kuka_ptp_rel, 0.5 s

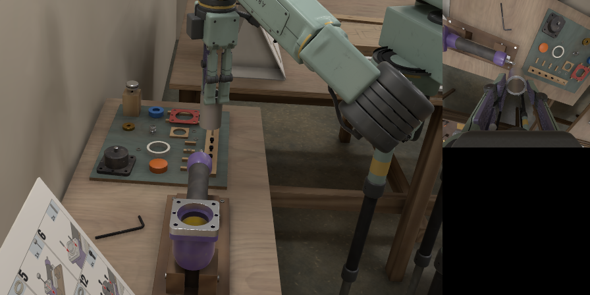R joints -51 112 57 109 56 111 109, 590 -65 252, 0 -1 -100, 0 -100 1, 39. Torso joints 582. Camera 898 758 666, -32 -79 -52, -94 34 6

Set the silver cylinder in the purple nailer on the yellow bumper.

PTP_REL {A1 -10.67, A2 1.22, A3 3.54, A4 -10.19, A5 3.83, A6 1.85, A7 21.52}
GRIP(30.6)
